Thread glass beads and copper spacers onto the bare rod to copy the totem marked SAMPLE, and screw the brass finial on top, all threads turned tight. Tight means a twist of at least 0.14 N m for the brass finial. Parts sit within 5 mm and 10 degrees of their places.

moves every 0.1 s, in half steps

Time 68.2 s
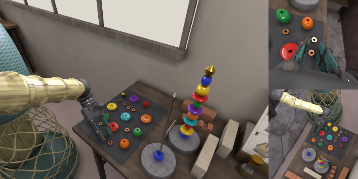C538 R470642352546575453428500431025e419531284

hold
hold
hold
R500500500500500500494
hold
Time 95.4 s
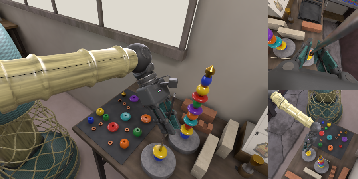C538 R530594324546575452428500431018e413532274

R498604500e517554492
R498600500e515550495
R500580502
R498562500
R498540500
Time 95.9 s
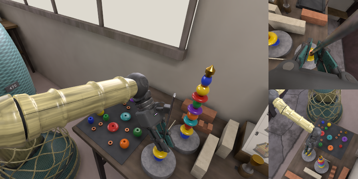C538 R530617324546575452428500431018e417544273

R498526500502500500512
R500512502
hold
hold
R498498500
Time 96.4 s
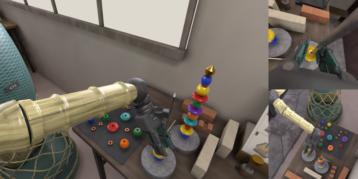C538 R530621324546575453428500431030e418545273

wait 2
R500500500
hold
R498498502
R485494516
R471488535500500500512
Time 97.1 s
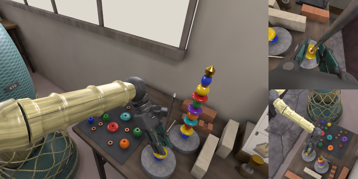C538 R527620326546575453428500431030e418545273

R469484562e511488522
R476486585e523492540
R488492601e536496560
R497494605e540498569
R501496606e542500577
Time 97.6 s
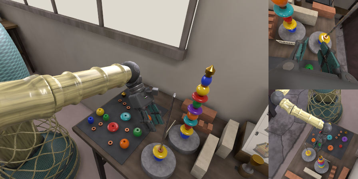C538 R523617350546575453428500431042e424543285

R503498604e540504579
R503500606e536504578
R503504606e535506582
R501506606e533510585
R501512604e531516583
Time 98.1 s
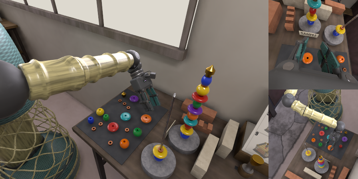C538 R524619378545575453428500431042e434544306

R498518603e526516582
R496524601e525522585
R490534594e521528577
R484542585e518528570
R483542561e513526550
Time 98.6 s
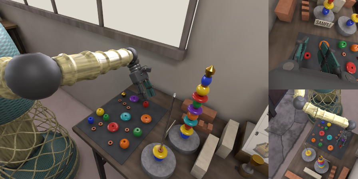C538 R522627403545575453428500431042e440550328

R484538538e508526529
R489522517
R495508505
hold
hold
